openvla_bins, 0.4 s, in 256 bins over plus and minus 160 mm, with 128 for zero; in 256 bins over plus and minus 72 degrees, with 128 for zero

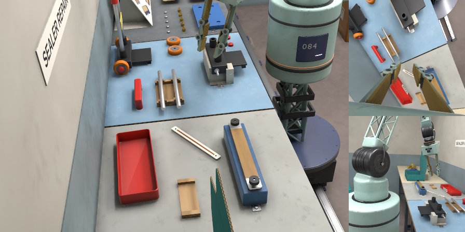R 115 -224 1349, -18 81 56, 85 41 -33, 46. Camera 1684, -8 -80 -59

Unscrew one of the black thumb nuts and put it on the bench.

139 156 114 120 180 159 66
